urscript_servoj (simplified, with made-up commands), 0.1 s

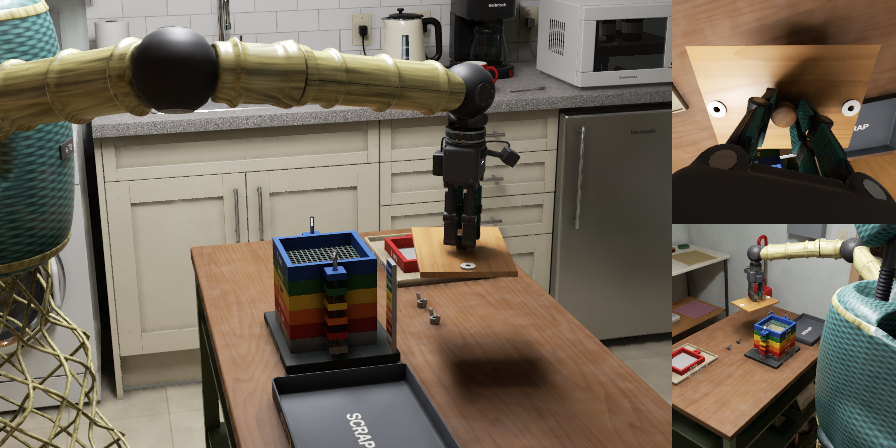R joints 105 28 67 72 108 80 -129, 919 -162 225, -1 -1 -100, -19 -98 1, 29. Torso joints 680. Base. Camera 900 -1758 771, -11 94 -32, 99 11 -2
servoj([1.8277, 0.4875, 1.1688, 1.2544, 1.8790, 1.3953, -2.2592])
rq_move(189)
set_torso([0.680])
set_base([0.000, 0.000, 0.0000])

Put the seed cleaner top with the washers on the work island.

servoj([1.7934, 0.4567, 1.1669, 1.1724, 1.8743, 1.3798, -2.2882])
rq_move(254)
